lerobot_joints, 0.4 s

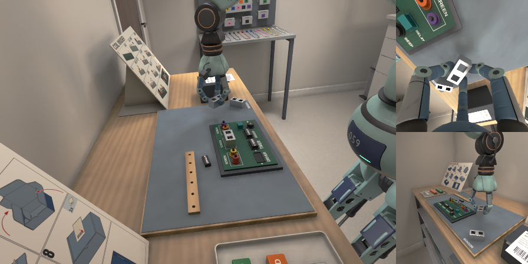R joints 22 30 99 3 43 29, 464 -194 79, 0 -1 -100, 59 -81 1, 26, tips 0 -25 146, 15 12 145, -15 12 144. Torso joints 290. Base. Camera 546 550 417, -1 -85 -52, -99 7 -9
{"j1.pos": 22.1, "j2.pos": 30.4, "j3.pos": 99.4, "j4.pos": 3.4, "j5.pos": 43.5, "j6.pos": 29.4, "grip.pos": 18, "thumb_x.pos": 0.0, "thumb_y.pos": -24.8, "thumb_z.pos": 146.4, "index_x.pos": 14.9, "index_y.pos": 11.7, "index_z.pos": 144.7, "middle_x.pos": -15.2, "middle_y.pos": 11.6, "middle_z.pos": 143.9, "t1.pos": 289.8, "forward.pos": 0.0, "left.pos": 0.0, "turn_left.pos": 0.0}

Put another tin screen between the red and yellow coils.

{"j1.pos": 10.9, "j2.pos": 26.0, "j3.pos": 106.0, "j4.pos": 1.8, "j5.pos": 41.3, "j6.pos": 20.0, "grip.pos": 8, "thumb_x.pos": 0.0, "thumb_y.pos": -13.6, "thumb_z.pos": 142.3, "index_x.pos": 8.4, "index_y.pos": 4.0, "index_z.pos": 141.0, "middle_x.pos": -11.2, "middle_y.pos": 5.6, "middle_z.pos": 141.9, "t1.pos": 289.8, "forward.pos": 0.1, "left.pos": 0.0, "turn_left.pos": 0.0}
